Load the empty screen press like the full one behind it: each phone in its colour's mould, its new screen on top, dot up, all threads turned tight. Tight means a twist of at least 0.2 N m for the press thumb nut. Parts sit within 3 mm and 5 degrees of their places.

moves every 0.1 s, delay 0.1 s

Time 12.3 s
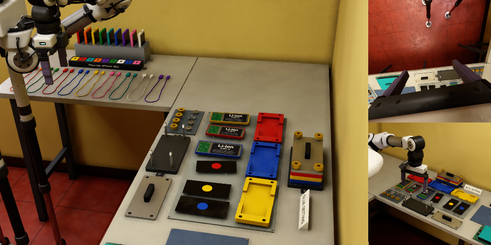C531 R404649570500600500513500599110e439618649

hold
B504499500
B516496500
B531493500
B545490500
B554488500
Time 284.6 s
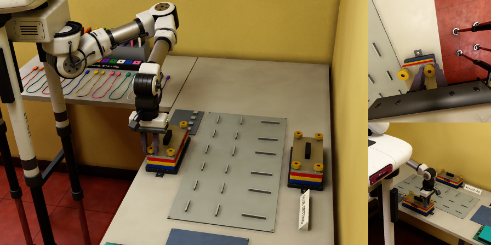C531 R467719571500600500408500540024e478640658

R499500500499559500500
R499500500500559500500
R499500500500559500500
R499500499500559500500
R499500500500560500500
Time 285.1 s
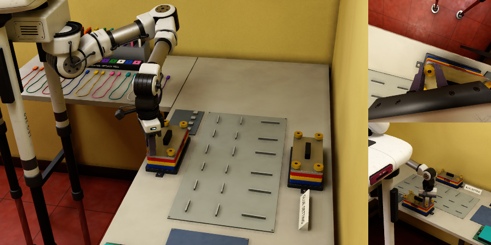C531 R467719571500600500490500599024e478642659

R499500500500560500500e501508502
R499500500500559500500
R499500500499559500500
R499500500499559500500
R499500500500559500500
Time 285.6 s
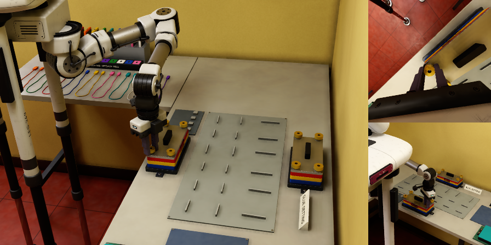C531 R467719570500600500582500557024e478645659

R499500500500555500510
R499500500500536500508
hold
R500499500500503500500
hold
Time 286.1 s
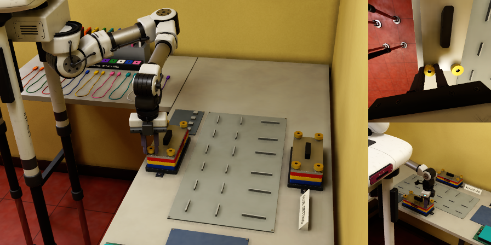C531 R467719570500600500600500497031e478645659

hold
hold
hold
R500500500500476500500
R500500500500452500500
R500501500500442500500
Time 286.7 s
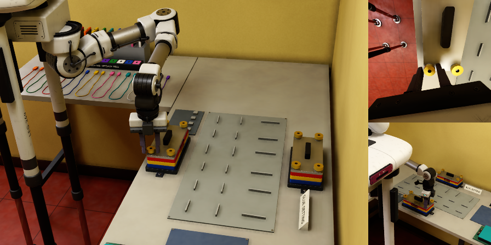C531 R467719570500600500598500519032e478644659

R500501500500441500500
R500500500500441500500
R499500500500441501500e500501500
R499500501500441501500
R500500501500441500500
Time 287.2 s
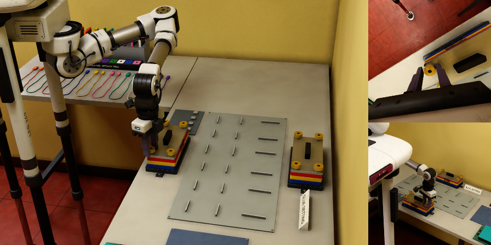C531 R467719570500600500532500595032e478644659

R500500500500441500500
R500500500500441500500
R500500500500441500500
R500500500500441500500
R500500500500441501500
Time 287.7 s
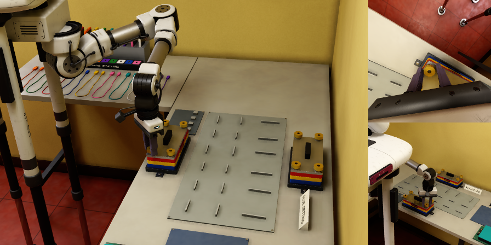C531 R467719571501600500433500575032e478641658

R500500500500441501500
R500500500500441500500e500500500
R500500500500441500500
R500500500500441500500
R500500500500441500500
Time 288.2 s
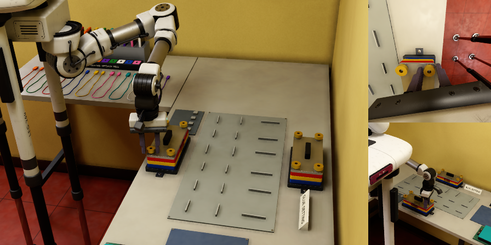C531 R467719571500600500402500479032e478640658

R500500500500441500500
R500500500500441500500
R500500500500441500500
R500500500500441500500
R500500500500441500500
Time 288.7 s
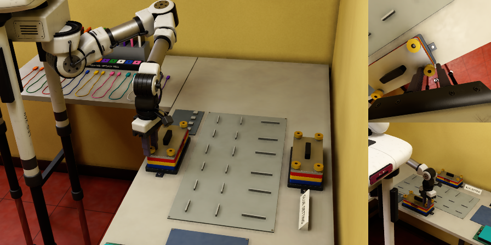C531 R467719571500600500470500404032e477637658

R500500500500441501500
R500500500500441501500
R500500500500444500468
R500500500500464500500
R500500500500486500500
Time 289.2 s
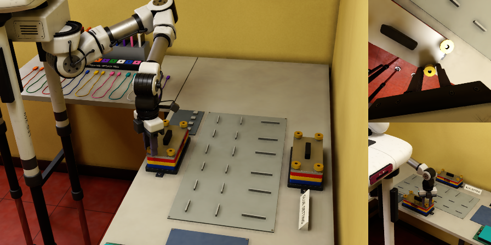C531 R467719570500600499565499424032e477633657

hold
hold
hold
R500500500500504500500
R500500500500523500500
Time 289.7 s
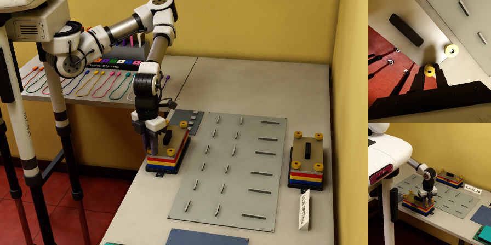C531 R467719570500600499569499427024e477634657

R500500500500545500500
R500500500500557500500e501509502
R500500500500559500500
R500500500500559500500
R500500500500559499500
